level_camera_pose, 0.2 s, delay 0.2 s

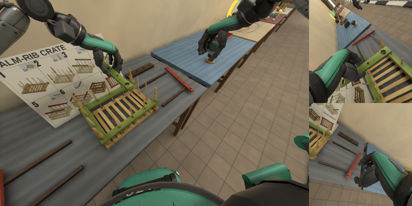R 222 200 419, 0 100 0, -55 0 84, 40, tips 14 19 124, 21 74 125, 4 74 125, -12 75 122, -28 77 109. L -154 242 344, 0 100 0, -77 0 -64, 20, tips 15 -29 124, 21 -65 125, 4 -64 125, -13 -62 121, -28 -61 109. Base. Head -14 44. Camera 465, 2 78 62, 100 -3 0
R555550355500600500445500584040t500500500i500500500m500500500r500500500l500500500 L461560336500600500423500436020t500500500i500500500m500500500r500500500l500500500 B500500500 E500500

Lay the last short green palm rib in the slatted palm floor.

L480566344500600501423501436006t499474490i500516495m500508497r501504499
